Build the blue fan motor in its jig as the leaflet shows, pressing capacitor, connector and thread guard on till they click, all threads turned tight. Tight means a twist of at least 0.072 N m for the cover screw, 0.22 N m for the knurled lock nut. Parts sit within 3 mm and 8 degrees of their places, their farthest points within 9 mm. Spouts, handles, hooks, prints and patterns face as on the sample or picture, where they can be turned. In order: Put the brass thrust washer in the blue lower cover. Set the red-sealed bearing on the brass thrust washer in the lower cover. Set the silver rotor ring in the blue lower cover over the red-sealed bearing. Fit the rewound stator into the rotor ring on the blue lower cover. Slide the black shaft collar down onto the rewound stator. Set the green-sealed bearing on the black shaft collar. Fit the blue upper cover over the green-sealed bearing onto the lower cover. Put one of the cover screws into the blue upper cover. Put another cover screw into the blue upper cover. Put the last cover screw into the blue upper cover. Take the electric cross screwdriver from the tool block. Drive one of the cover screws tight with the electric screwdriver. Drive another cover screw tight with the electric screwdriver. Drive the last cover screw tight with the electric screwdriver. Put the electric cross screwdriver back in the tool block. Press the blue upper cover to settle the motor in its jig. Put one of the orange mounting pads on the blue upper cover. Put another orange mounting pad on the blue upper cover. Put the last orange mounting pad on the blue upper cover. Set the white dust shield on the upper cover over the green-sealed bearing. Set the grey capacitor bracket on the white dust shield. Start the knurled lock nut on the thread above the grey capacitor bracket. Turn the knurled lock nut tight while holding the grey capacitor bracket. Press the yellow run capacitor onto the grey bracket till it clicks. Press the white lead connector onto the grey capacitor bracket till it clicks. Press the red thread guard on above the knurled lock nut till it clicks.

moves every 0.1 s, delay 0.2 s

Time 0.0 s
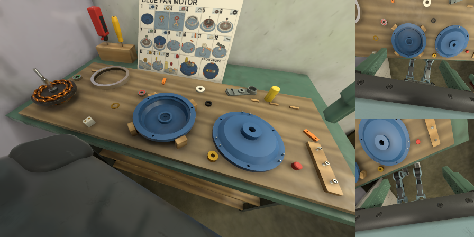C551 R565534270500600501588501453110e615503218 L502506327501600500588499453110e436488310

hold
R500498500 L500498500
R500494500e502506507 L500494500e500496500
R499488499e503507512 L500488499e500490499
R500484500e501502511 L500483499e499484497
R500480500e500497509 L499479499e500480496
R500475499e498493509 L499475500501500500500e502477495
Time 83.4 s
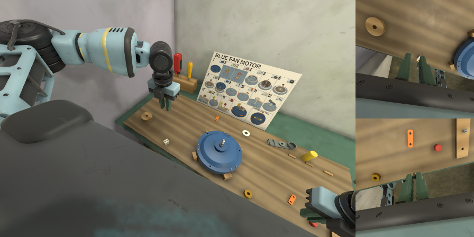C551 R590619258501600500580500439008e637552199 L489601347500600500587500451018e413535334

R456495528500499500500e489501560
R456495527e483500559
R456496527500499500500e479502556
R456497528e475503553
R456499528501499501500e472504550
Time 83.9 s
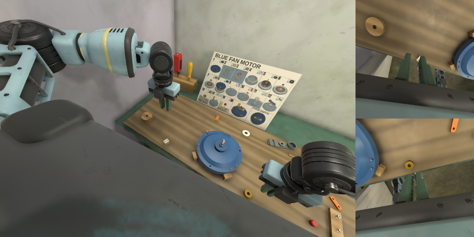C551 R569616272501600500580499441008e632553226 L489601347500600501587500451018e414535334

R456499528e469503546
R457502527500499500500
R458503526
R462508524
R469512519501499501500
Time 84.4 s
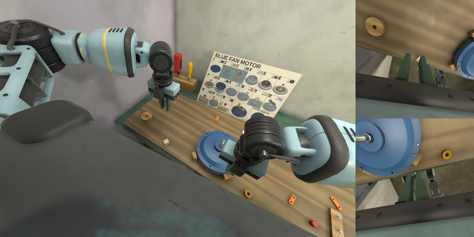C551 R542617288501600499581499442008e611555257 L489601347500600500587500451018e413535334

R482515511
R494515504
R499509501
R501503500500500500500
R501500500
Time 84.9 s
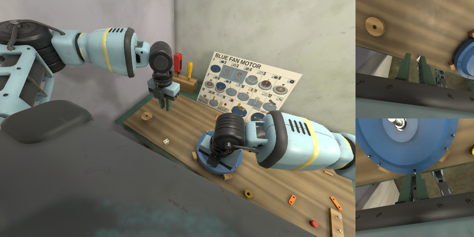C551 R534623294500600500582500443008e603560264 L489601347500600500587500451018e413535334

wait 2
R500502499
R499505499
R499507499
R500507500
R500508500
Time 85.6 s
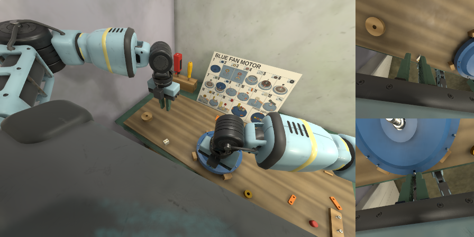C551 R534624294500600500582500443008e603560264 L489601347500600500587500451018e413535334

R500508500
R500507500
R500505500
R500503500
hold
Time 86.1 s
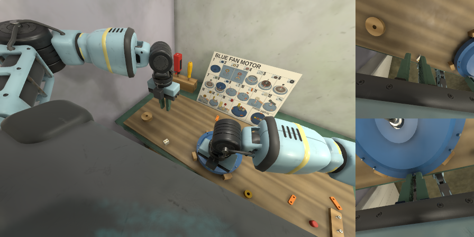C551 R534628294500600500582500443008e602563263 L489601347500600500587500451018e413535334

hold
R500500500500500500510
R500500500500500500509
hold
hold
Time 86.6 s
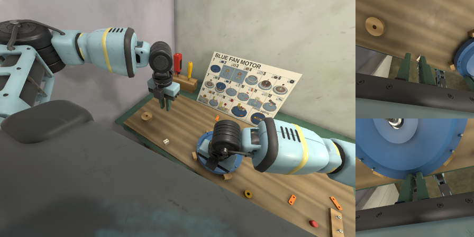C551 R534629294500600500582500443016e602563263 L489601347500600500587500451018e413535334

R500498500500500500505
R501492500
R504484499
R515479493
R528479486
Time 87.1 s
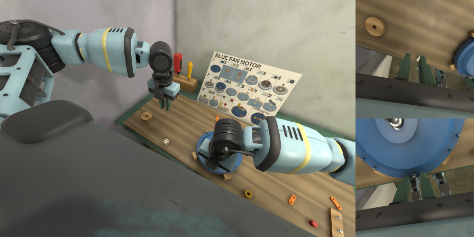C551 R534627294500600500582500443022e603562263 L489601347500600500587500451018e413535334

R539483481
R545487478
R547491478
R548494478e533489455
R549496477
